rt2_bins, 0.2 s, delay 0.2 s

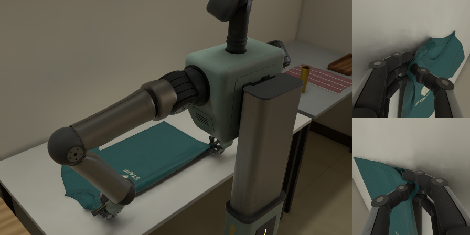R 312 -214 34, 60 4 -80, -80 -6 -60, 0, tips 0 -2 142, 23 -5 142, 0 14 148, -23 1 144. L 277 398 39, 61 2 -79, 79 8 61, 1, tips 0 6 143, 23 -6 145, 0 -13 147, -23 -5 145. Base. Camera -692 890 1064, 65 -56 -51, -64 -76 2

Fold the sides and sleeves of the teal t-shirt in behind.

0 128 128 128 127 127 128 255 128 128 128 128 128 128 128 128 128 128 128 128 128 128 128 128 128 128 255 128 128 128 128 128 128 128 128 128 128 128 128 128 128 128
